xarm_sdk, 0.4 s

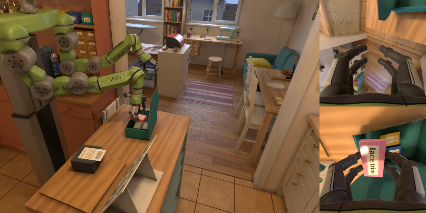R 597 -21 133, 2 -10 -99, 20 97 -10, 49, tips 18 -32 146, 18 33 146, -18 33 147, -18 -32 146. L 632 282 298, 57 1 -82, -82 -1 -57, 26, tips 19 21 147, 18 -21 147, -18 -21 147, -18 21 147. Base. Camera 883 -1007 808, -13 85 -51, 98 17 3
right.set_servo_cartesian([597.0, -21.4, 132.9, -174.4, 2.6, 168.6])
right.set_gripper_position(332)
right.move_thumb(18.5, -31.9, 146.4)
right.move_index(18.4, 33.3, 146.4)
right.move_middle(-18.4, 33.2, 146.6)
right.move_ring(-18.4, -32.1, 146.2)
left.set_servo_cartesian([632.2, 281.9, 298.4, -145.0, -0.1, -89.4])
left.set_gripper_position(177)
left.move_thumb(18.5, 21.1, 146.5)
left.move_index(18.4, -21.1, 146.8)
left.move_middle(-18.4, -21.1, 146.8)
left.move_ring(-18.4, 21.2, 146.7)
base.move(0.0, 0.0, 0.0)

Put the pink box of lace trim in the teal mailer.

right.set_servo_cartesian([623.2, 47.1, 83.6, -175.0, 2.9, 179.5])
right.set_gripper_position(231)
right.move_thumb(18.4, -20.4, 143.9)
right.move_index(18.4, 16.7, 142.7)
right.move_middle(-18.4, 16.5, 142.9)
right.move_ring(-18.4, -15.9, 142.6)
left.set_servo_cartesian([632.3, 282.6, 298.1, -145.0, -0.1, -89.4])
left.set_gripper_position(179)
left.move_thumb(18.5, 21.0, 147.1)
left.move_index(18.4, -21.5, 146.9)
left.move_middle(-18.4, -21.4, 146.9)
left.move_ring(-18.4, 21.2, 147.1)
base.move(0.0, -0.1, 0.0)
